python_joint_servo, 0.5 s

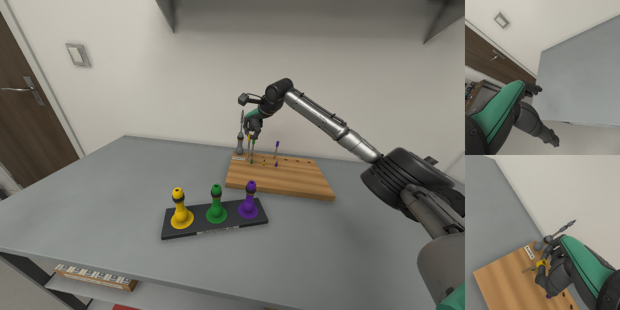R joints 89 51 -59 80 64 -77 24, 651 -305 179, 1 0 -100, 100 2 1, 2, tips 17 34 106, 19 57 108, 6 44 64, -10 42 57, -22 41 52. L joints 86 66 -39 105 74 -99 30, 507 329 287, 0 0 -100, -100 0 0, 96, tips 15 12 123, 21 -106 124, 4 -106 125, -13 -107 122, -28 -104 102. Torso joints 224. Base. Head -20 23. Camera 154 -32 435, 79 -32 -51, -35 -94 5
right.servo_j([1.548, 0.882, -1.032, 1.404, 1.115, -1.352, 0.415])
right.gripper.move(0.002)
right.move_thumb(0.017, 0.034, 0.106)
right.move_index(0.019, 0.057, 0.108)
right.move_middle(0.006, 0.044, 0.064)
right.move_ring(-0.010, 0.042, 0.057)
right.move_little(-0.022, 0.041, 0.052)
left.servo_j([1.501, 1.152, -0.676, 1.840, 1.285, -1.724, 0.517])
left.gripper.move(0.096)
left.move_thumb(0.015, 0.012, 0.123)
left.move_index(0.021, -0.106, 0.124)
left.move_middle(0.004, -0.106, 0.125)
left.move_ring(-0.013, -0.107, 0.122)
left.move_little(-0.028, -0.104, 0.102)
torso.move(0.224)
base.move(0.000, 0.000, 0.000)
head.move(-0.357, 0.401)

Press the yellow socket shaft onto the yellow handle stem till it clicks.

right.servo_j([1.546, 0.868, -0.983, 1.683, 1.239, -1.416, 0.395])
right.gripper.move(0.000)
right.move_thumb(0.018, 0.041, 0.103)
right.move_index(0.020, 0.049, 0.103)
right.move_middle(0.006, 0.045, 0.062)
right.move_ring(-0.010, 0.043, 0.055)
right.move_little(-0.021, 0.041, 0.052)
left.servo_j([1.500, 1.152, -0.675, 1.841, 1.285, -1.723, 0.517])
